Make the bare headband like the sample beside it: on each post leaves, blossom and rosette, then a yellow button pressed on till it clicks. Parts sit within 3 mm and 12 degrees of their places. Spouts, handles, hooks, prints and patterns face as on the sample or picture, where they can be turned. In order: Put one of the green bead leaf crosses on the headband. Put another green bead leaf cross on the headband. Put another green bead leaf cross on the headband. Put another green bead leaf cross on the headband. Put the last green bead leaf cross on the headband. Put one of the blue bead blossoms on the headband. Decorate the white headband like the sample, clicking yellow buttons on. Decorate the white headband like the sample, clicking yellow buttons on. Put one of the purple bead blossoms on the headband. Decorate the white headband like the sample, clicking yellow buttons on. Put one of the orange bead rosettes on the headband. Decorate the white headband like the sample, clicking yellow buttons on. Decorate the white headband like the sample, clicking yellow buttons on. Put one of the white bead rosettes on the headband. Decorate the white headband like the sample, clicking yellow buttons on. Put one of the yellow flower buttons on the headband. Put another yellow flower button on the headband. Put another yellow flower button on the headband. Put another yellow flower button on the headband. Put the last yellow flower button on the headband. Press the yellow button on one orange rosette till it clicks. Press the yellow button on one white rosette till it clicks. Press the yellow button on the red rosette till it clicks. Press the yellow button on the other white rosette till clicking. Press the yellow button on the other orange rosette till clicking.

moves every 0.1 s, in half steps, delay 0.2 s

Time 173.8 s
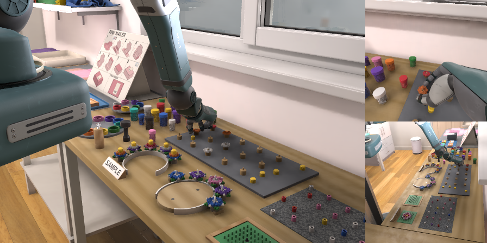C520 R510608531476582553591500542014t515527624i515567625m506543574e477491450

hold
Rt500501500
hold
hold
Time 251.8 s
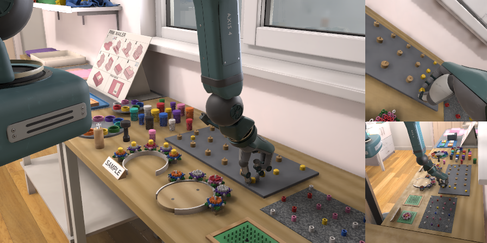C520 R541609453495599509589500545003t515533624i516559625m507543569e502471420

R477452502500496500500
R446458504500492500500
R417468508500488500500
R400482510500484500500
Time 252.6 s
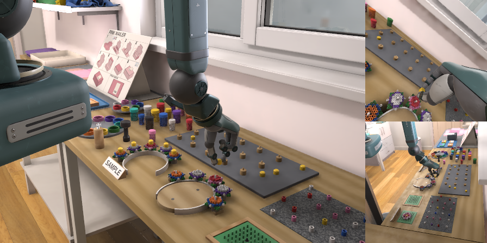C520 R518597454494599508583500556003t516533624i516559625m507543569e492458423

R407512511500480500500
R433520508499486502500
R458522506500492503500
R481514504502496501500
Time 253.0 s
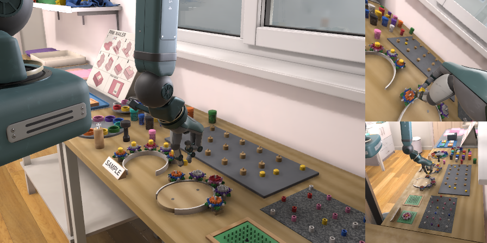C520 R498599456494600508574500568003t516533624i516559625m507543569e485458430

hold
hold
hold
hold
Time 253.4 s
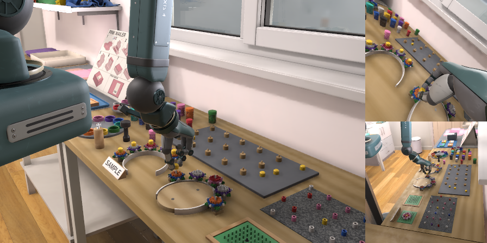C520 R495601457493599508572500569003t516533624i516559625m507543569e483461433

hold
R500500500
hold
hold
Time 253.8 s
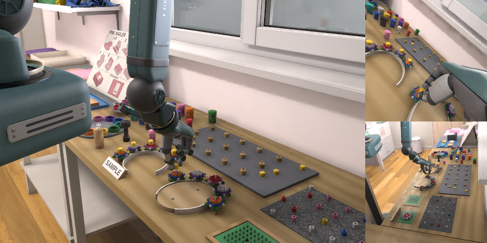C520 R495601457493599508572500569003t516533624i516559625m507543569e483461434

R500506500
R502510501
R502512501
R501510498
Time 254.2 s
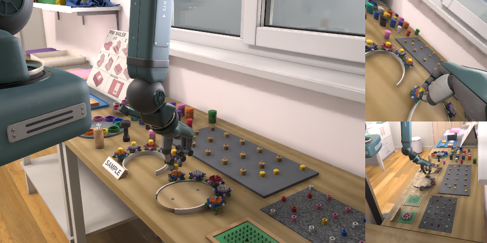C520 R495602457493599508572500569003t516533624i516559625m507543569e483462434

R501506498
R500504500
hold
hold
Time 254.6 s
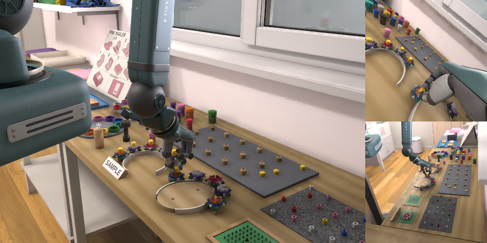C520 R495603457493599508572500569003t516533624i516559625m507543569e484463435

Rt499503499m500500499
Ri500498500
Rt500501500i500499500m500500499
Rt501499500i500501500m500500501
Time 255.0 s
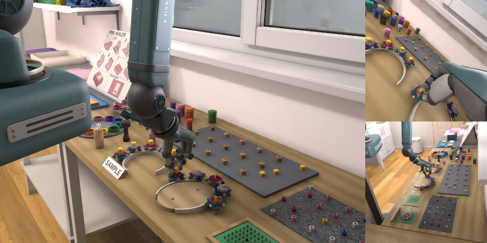C520 R495604457493599508572500569003t515533624i516559625m507544569e484464435

Rt501497500i500503500m500500501
Rt501495500i500505500
hold
Rt500497500i500504500m500500502
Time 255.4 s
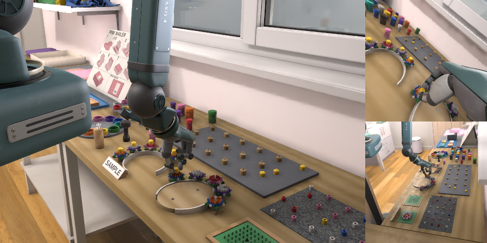C520 R495604457493599508572500569007t516530624i516561625m507544569e484464435

Ri499503500
Rm500500502
Rt499499500i499502500m500500502
R500496500m500500502
R500484500i500501500m500500502
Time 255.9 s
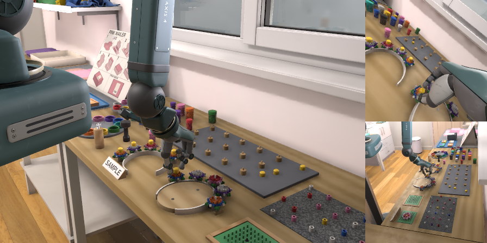C520 R495604457493599508572500569012t516528624i515565625m507544571e484464435

R502472504m499500502
R507470529500498500500
R512476560502494501500
R516486589502492501500
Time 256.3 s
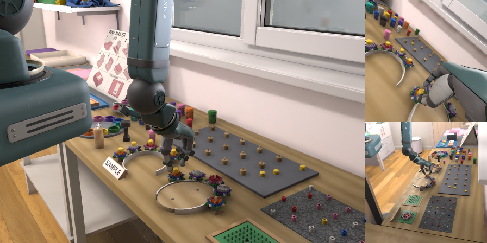C520 R495601457493599508572500569013t515527624i515567625m507543573e483461434

R517494606502492501500
R521498612502492501500
R522498613502494501500
R519498613503494503500
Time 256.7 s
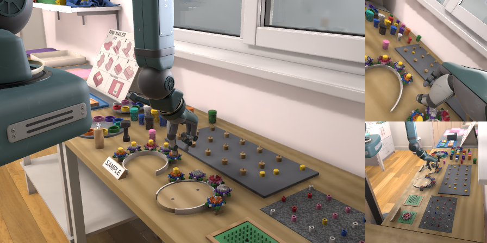C520 R498597473492599508569500573013t515527624i515567625m506543574e478458435

R519498613503496503500
R518500612503496503500
R520502609502496501500
R520512603502496501500
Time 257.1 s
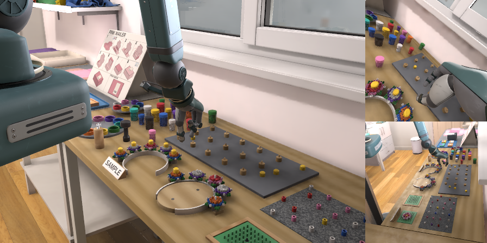C520 R503597499489599509565500576013t515527624i515567625m506543574e475465442

R518524594
R511534562503498500500
R505534531503500500500
R501522508
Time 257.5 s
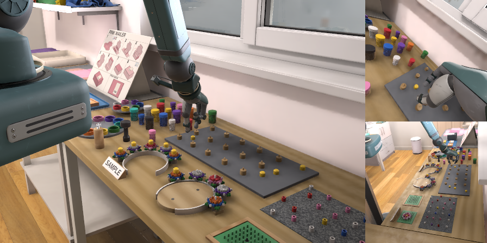C520 R506600518488599509564501577013t515527624i515567625m506543574e475474446

R502510501
hold
hold
hold
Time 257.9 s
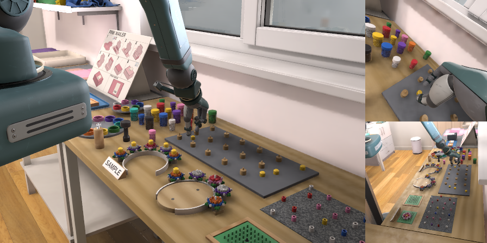C520 R507605522487599510563500577013t515527624i515567625m506543574e475480448

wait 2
R498508499t500502500i500498500
R498516499t500503499i500496499m500500498
R500520500t500501500i500499500m501500500
R500518500t500503499i500497499m500500498
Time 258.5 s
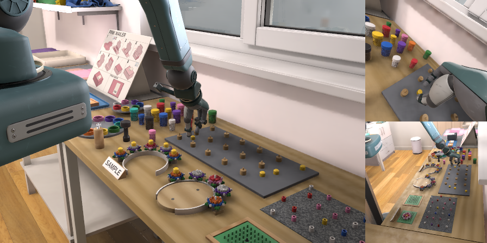C520 R507606522488599510564500577012t515528624i515566625m506543574e475481448

R500512500t500499500i500500501m500500501
Rt500502500i500498500m500500499
Ri500498500m500500498
R500500500t500502500i500497499m500500497
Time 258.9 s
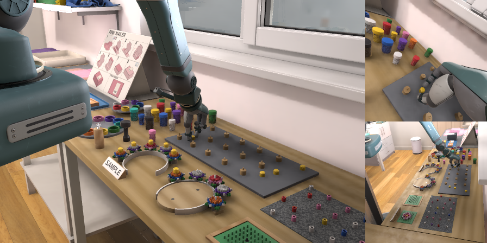C520 R507609522488599510563500577010t515529623i515564625m506543573e475484449

Rt500502500m500500497
Rt500502501i500497501m500500503
Rt500502501i500498501
Rt500503501
Rt500504499i500497499
Rt500505499i501495499m500500498
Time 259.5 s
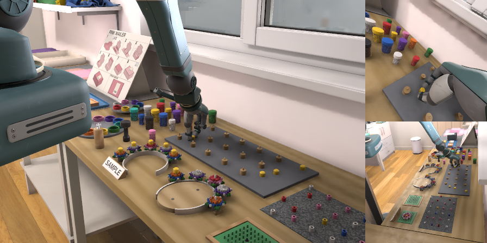C520 R507609522488599510563500577005t515532624i516561626m506543573e475484449

Rm500500497
Rt500504499m500500497
Rm500500497
hold
